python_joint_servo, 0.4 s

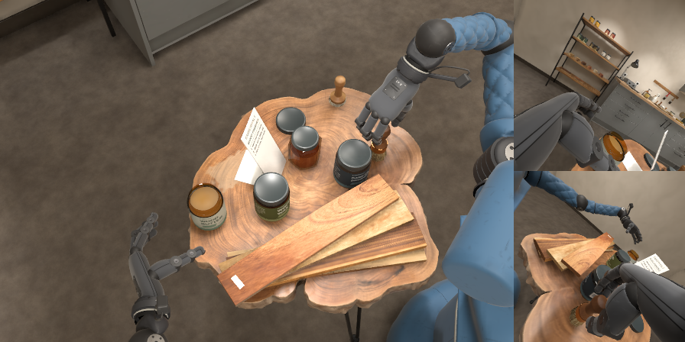R joints 125 91 -55 133 122 -84 0, 438 -309 106, 0 0 -100, 64 76 0, 44, tips 17 17 123, 26 77 124, 6 77 124, -15 77 121. L joints 107 13 -37 46 105 -68 24, 808 29 146, -36 -88 -31, -93 38 0, 95, tips 17 9 123, 29 -102 125, 6 -103 125, -18 -102 121. Torso joints 22. Camera 534 350 1076, 14 -46 -88, -98 -20 -5
right.servo_j([2.183, 1.594, -0.955, 2.315, 2.132, -1.460, 0.006])
right.gripper.move(0.044)
right.move_thumb(0.017, 0.017, 0.123)
right.move_index(0.026, 0.077, 0.124)
right.move_middle(0.006, 0.077, 0.124)
right.move_ring(-0.015, 0.077, 0.121)
left.servo_j([1.865, 0.226, -0.646, 0.795, 1.827, -1.184, 0.415])
left.gripper.move(0.095)
left.move_thumb(0.017, 0.009, 0.123)
left.move_index(0.029, -0.102, 0.125)
left.move_middle(0.006, -0.103, 0.125)
left.move_ring(-0.018, -0.102, 0.121)
torso.move(0.022)

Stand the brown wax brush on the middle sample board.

right.servo_j([2.169, 1.610, -0.965, 2.330, 2.124, -1.438, -0.004])
right.gripper.move(0.043)
right.move_thumb(0.017, 0.019, 0.123)
right.move_index(0.026, 0.075, 0.124)
right.move_middle(0.006, 0.075, 0.124)
right.move_ring(-0.015, 0.075, 0.121)
left.servo_j([1.865, 0.225, -0.646, 0.794, 1.827, -1.184, 0.415])
left.gripper.move(0.096)
left.move_thumb(0.016, 0.009, 0.123)
